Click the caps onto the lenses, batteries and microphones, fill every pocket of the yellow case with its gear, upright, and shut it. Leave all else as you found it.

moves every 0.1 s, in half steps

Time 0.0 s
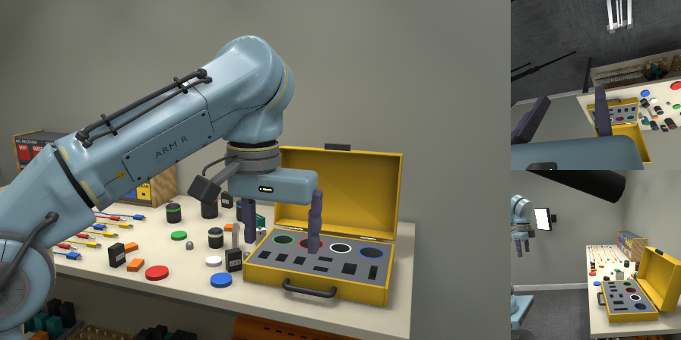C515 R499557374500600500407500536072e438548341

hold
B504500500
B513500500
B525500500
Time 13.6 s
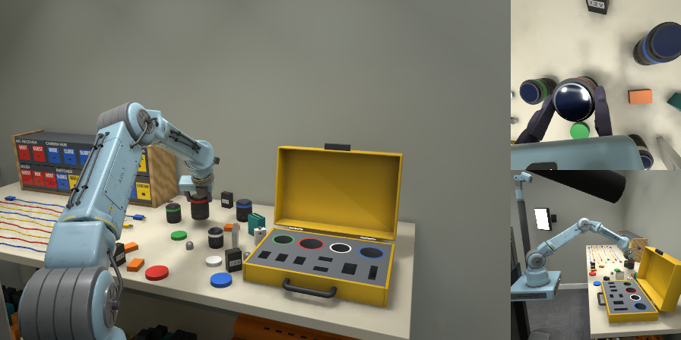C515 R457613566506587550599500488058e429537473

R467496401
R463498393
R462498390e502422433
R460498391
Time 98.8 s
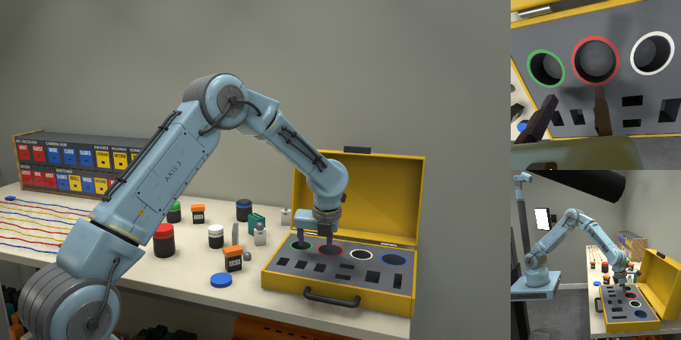C515 R538616488507596527596501472062e482520440

R385494481515490495506
R384494479514490496500
R382494480512490497500
R382494480513490499500
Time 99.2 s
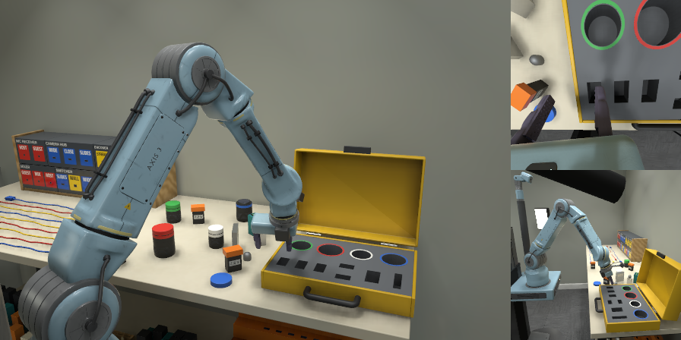C515 R513615484508592537598500479065e473507429

R390496481513490500500
R414500485511492499500
R438504491509494500500
R450506492509496500500
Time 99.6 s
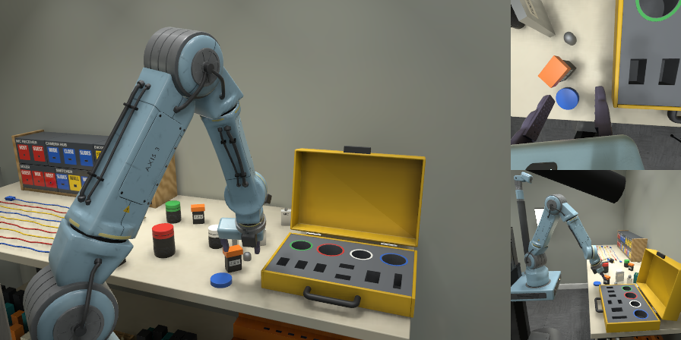C515 R496615481506589545599501485065e473502417

R454506491506496499500
R452518492506494499500e564524457
R448536493506494499500e587546468
R461544496507496501500
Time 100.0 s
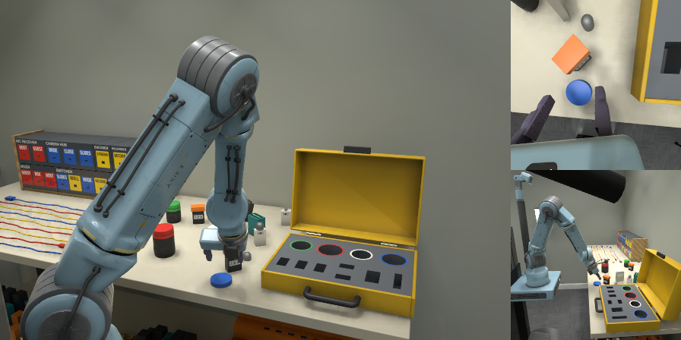C515 R485620478506587549599500488065e487507408

R475542498
R491532500
R498516501
hold
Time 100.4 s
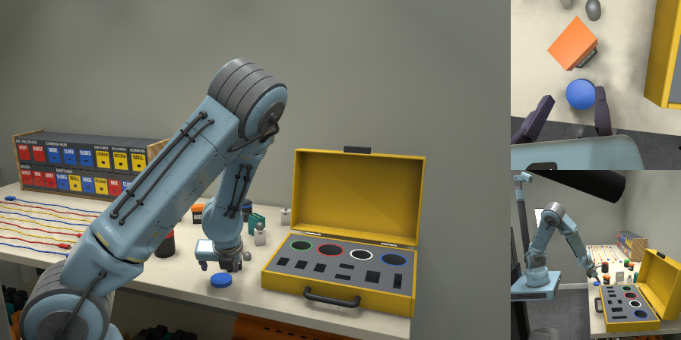C515 R483626479505586550599501489065e497515408

hold
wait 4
R502514499
R504530498
R499532498
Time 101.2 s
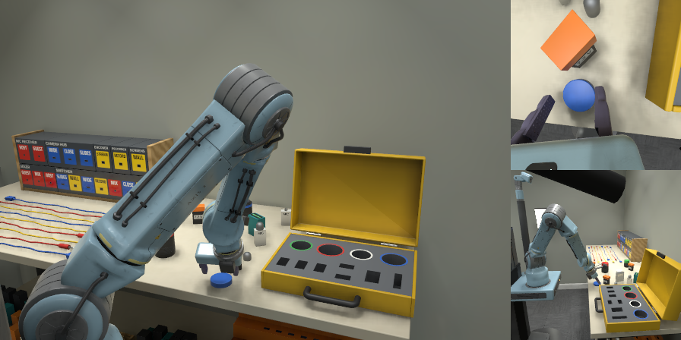C515 R484629479505586550599501489065e501519409

R493526499
R494514501
hold
hold
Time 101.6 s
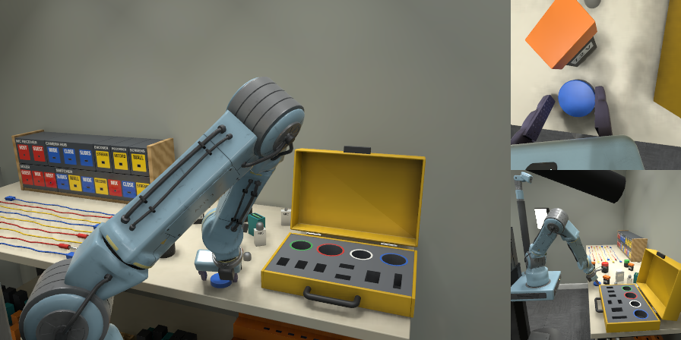C515 R483632479505586550599501489065e504523410

R500500500499500498460
R500500500499500498460
R500500500500500500460
R500500500501500502460
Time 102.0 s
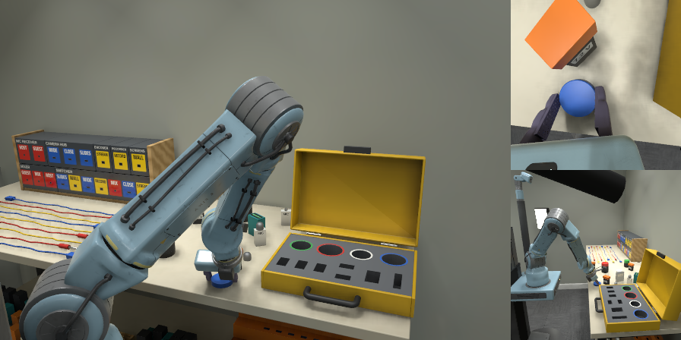C515 R483632479505586550599500488053e504522411

R500500500500500500490
R500500500500500500490
R500500500500500500490
hold
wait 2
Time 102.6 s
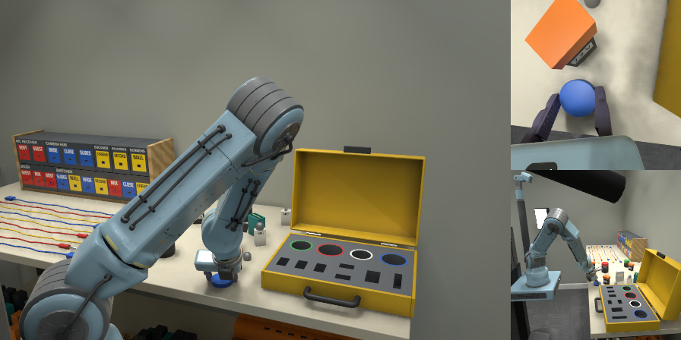C515 R483632479505586550599500488052e504523410

hold
R498476501
R497456499
R493462499498500501500
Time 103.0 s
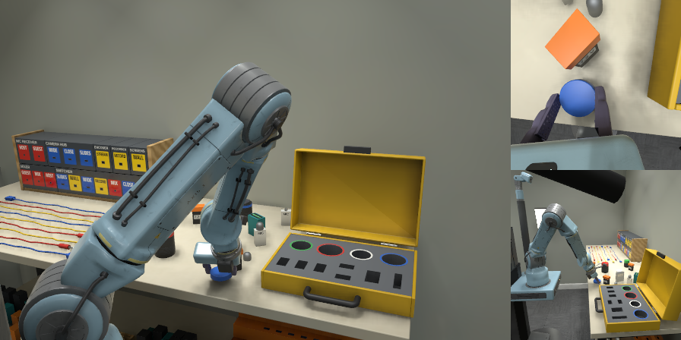C515 R483626478506586550599500489052e499517409

R494480501494502501500e465472505
R493488503494504501500e468478513
R490490502494504501500e467478515
R491490500494502501500
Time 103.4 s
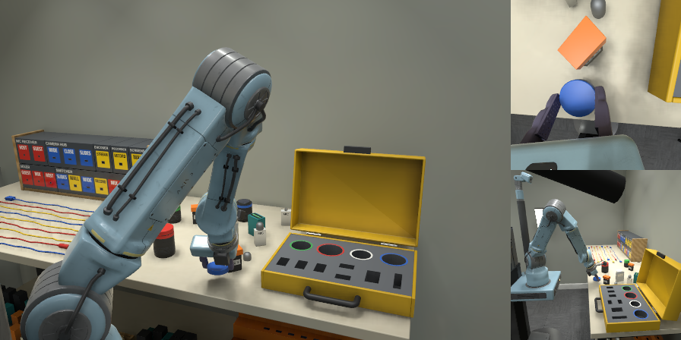C515 R481624479506589546599500486052e492512411

R491490500494502501500
R490488502494502501500
R489490501492502502500e457478518
R491490500492502502500e457478516
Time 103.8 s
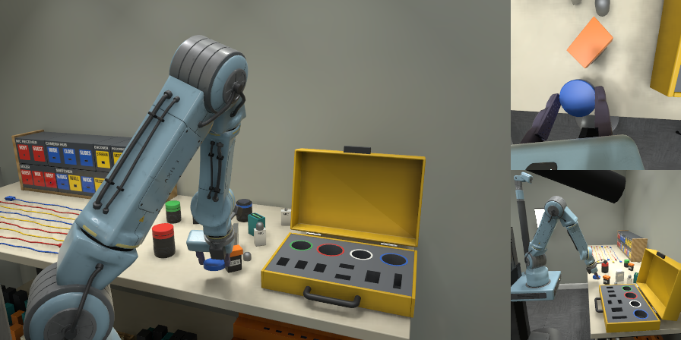C515 R479622479506591541599501485052e483507415

R492488502496504500500e453478518
R493488503496504500500e459482512
R492488502494502501500e470488507
R492490502495502503500e478490504
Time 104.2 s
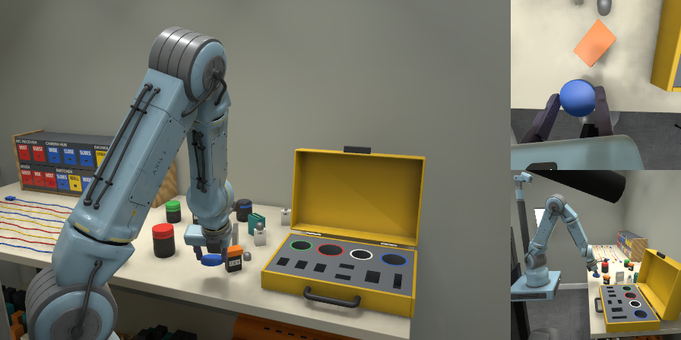C515 R477619479506593537599500483052e475503417

R488488508495504503500e492496502
R489486523490506502500
R488486536486506502500
R486486542484508503500
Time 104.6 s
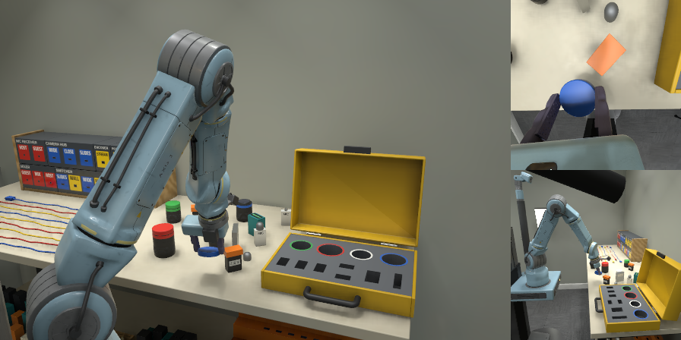C515 R474616485506596529598500479052e477504418

R486484542486508502500
R494482562492508502500e522528529
R508482598504506498500e523536544
R522484622512506497500e516540557
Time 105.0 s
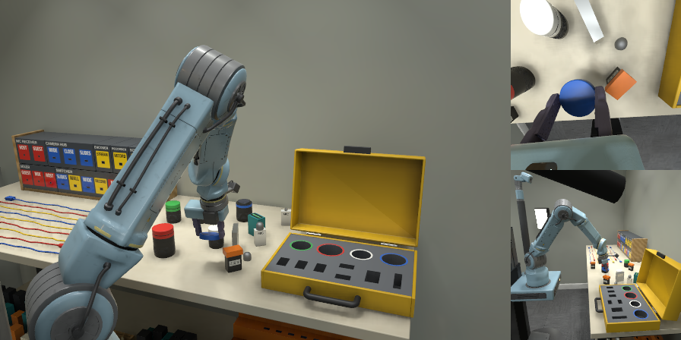C515 R474612502507596526596500473052e482510424

R527486629515506495500e512544563
R531488627515506495500
R533488628514504496500
R531488629513504494500
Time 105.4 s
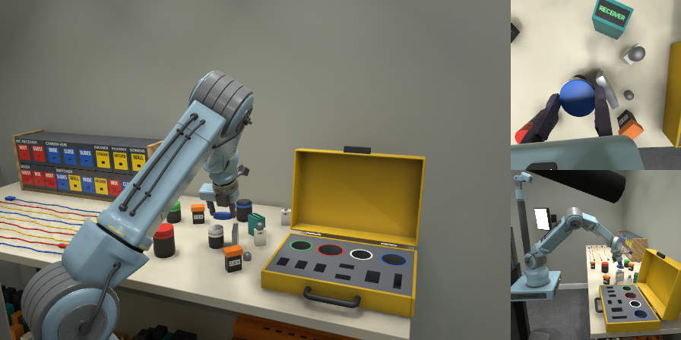C515 R481609529511593535595500470052e485521438

R531488629513504494500
R531488627513504494500
R532486624514504496500
R529492619514504496500
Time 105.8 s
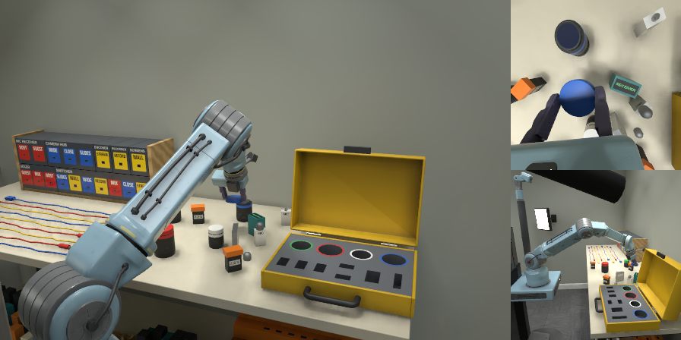C515 R487606556514590542594501466052e483536454

R527502609513504494500
R523516586511504495500
R514528553507504497500
R507532525
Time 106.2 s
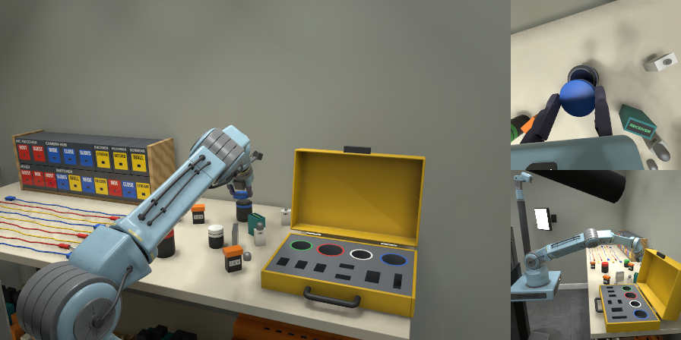C515 R491610572518587546593501463052e478552467

R502518510
hold
hold
hold
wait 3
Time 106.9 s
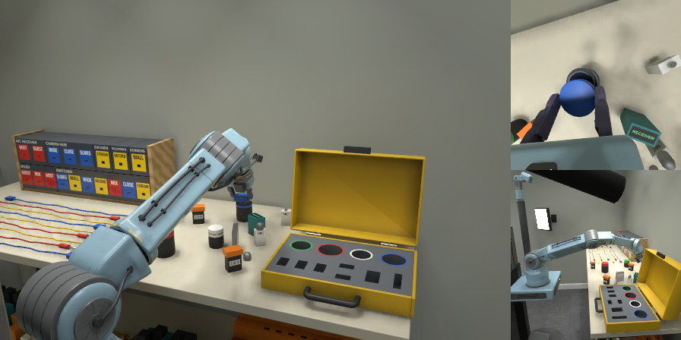C515 R491612572518586547593501463052e478554468

R501502502
R503504505
R503504507
R504504509
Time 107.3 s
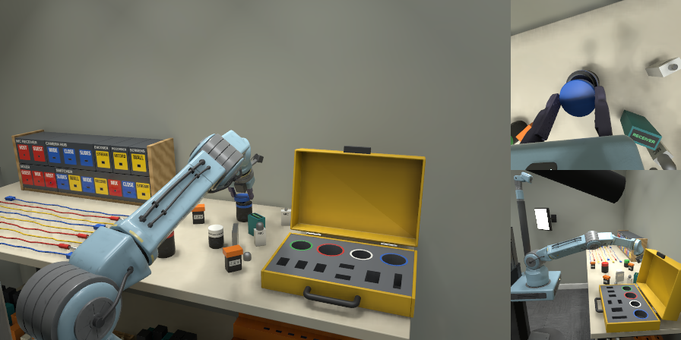C515 R492612573518586547593501463052e478556469

R504504509
R504506509
R504506509
R504506509
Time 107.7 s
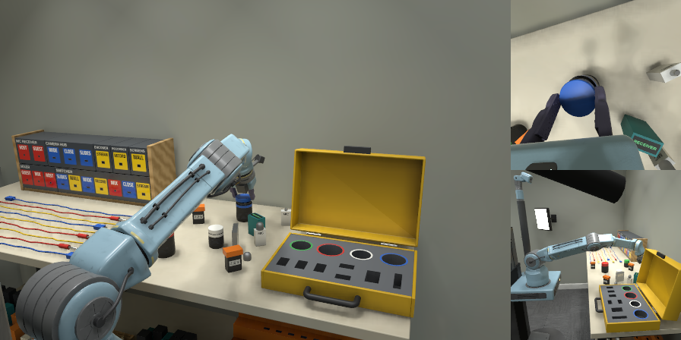C515 R493614575518587547593501463052e477559471

R503506507
R502508504
R501510502
R500512500
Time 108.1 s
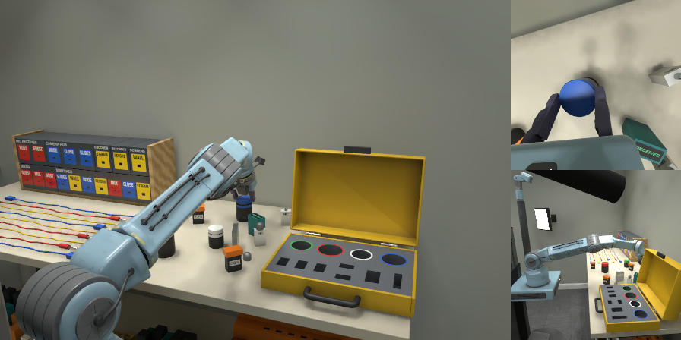C515 R493616576518586547593501463052e476561472

R500510500
hold
hold
R500512500
R500522500
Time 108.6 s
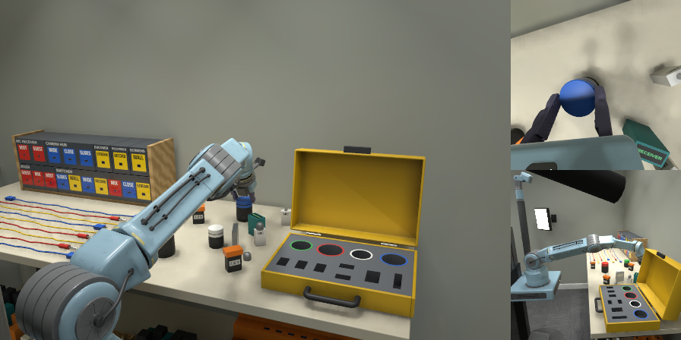C515 R493616576518586548593501463052e476562472

R500530500
R500536500
R500536500
hold
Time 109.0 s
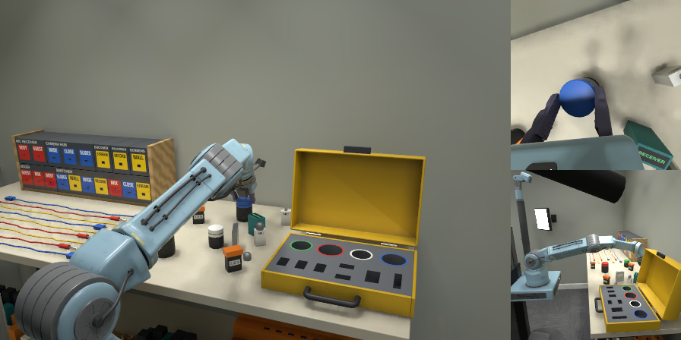C515 R493617576517585549593503463052e477561471

hold
R500526500
R500516500
R500508500
R500500500496500495511
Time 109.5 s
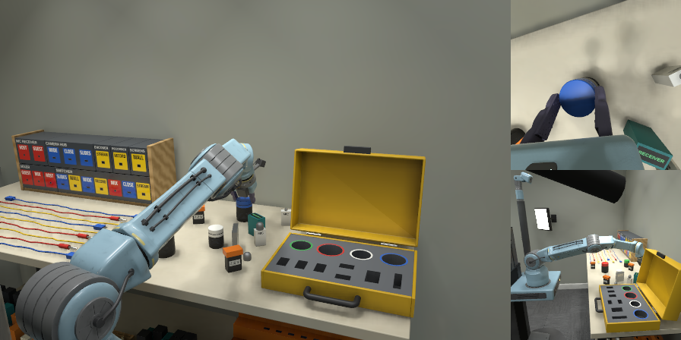C515 R493617576517586548593503463052e477562471

R500498500
hold
hold
R502500499
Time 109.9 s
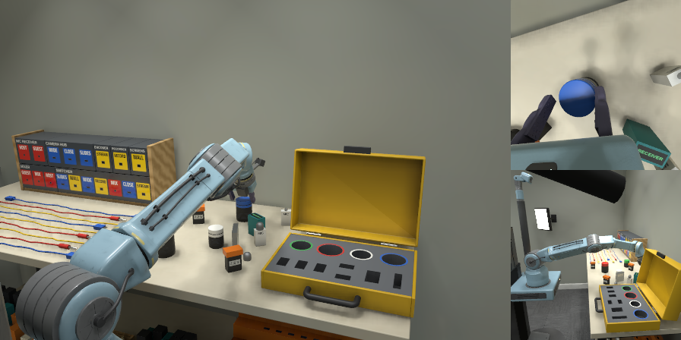C515 R493616576518586547593501463063e476561472

R504498498
R505494497
R504478498
R506466499502500499492
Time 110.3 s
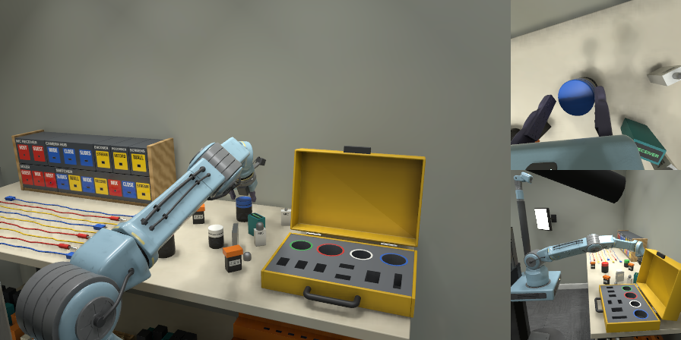C515 R494615576518586547593500463063e477560471

R532466487509506496500
R564482472516512492484
R589498463522516490500
R594508460525518488500
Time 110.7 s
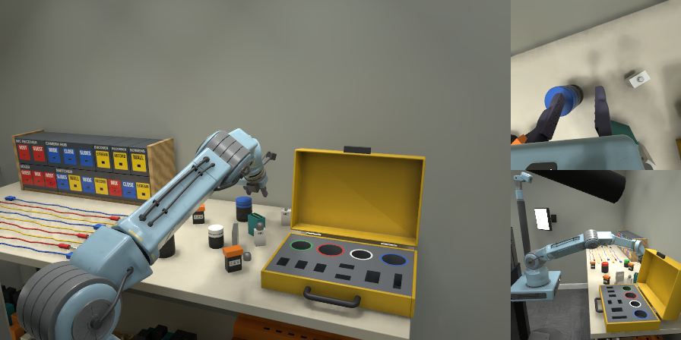C515 R506610571527580554590500456047e483552464

R593512459525518486500
R582510464521516488500
R562508473515512491500
R543504482510508493500
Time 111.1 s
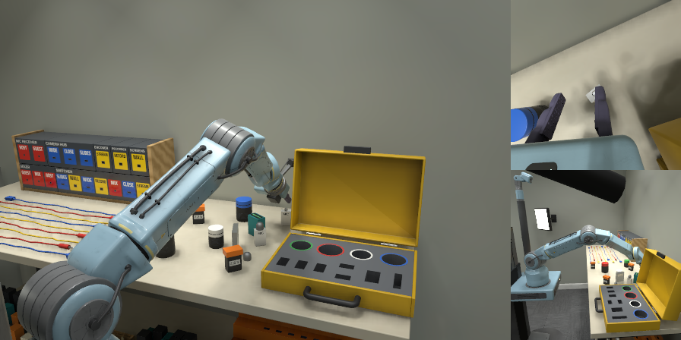C515 R523612564540568562584501446047e484545460

R522502490505506497500
R507500497502502499500
R500500500
hold
hold
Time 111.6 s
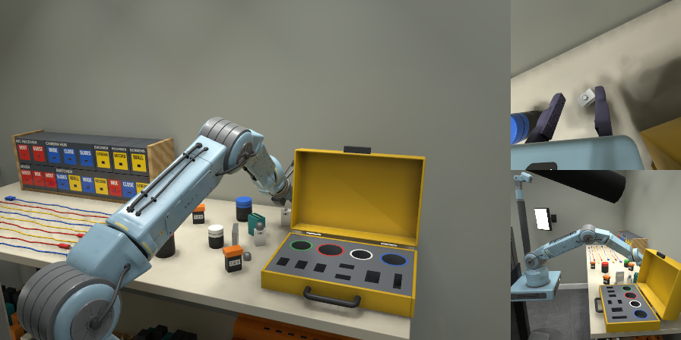C515 R526613562542566563583501444047e484545460

hold
hold
R498514501
R498528501502502499500e494512511
R498534501e493514512
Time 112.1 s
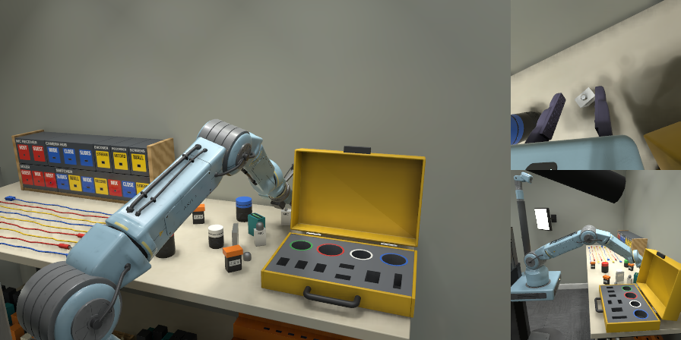C515 R526616563543565563582501443047e483546461

R498532501e491514513
R495526503
R494520505
R495510504
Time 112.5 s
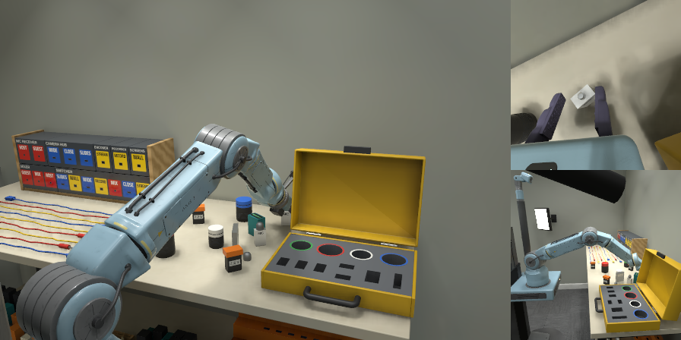C515 R525622563543565563582501443047e481548464

R498504501
hold
R500500500500500500460
R500500500500500500460
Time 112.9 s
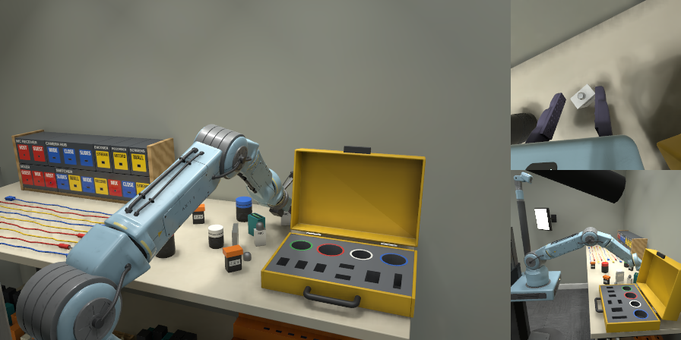C515 R525622563543565563582501443047e481549464

R500500500500500500460
R500500500500500500461
hold
hold
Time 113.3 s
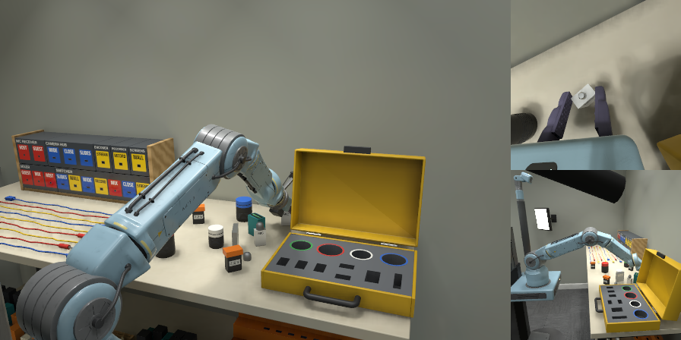C515 R525622563543565563582501443035e481549464

hold
hold
R500478500
R499454498
R494432492
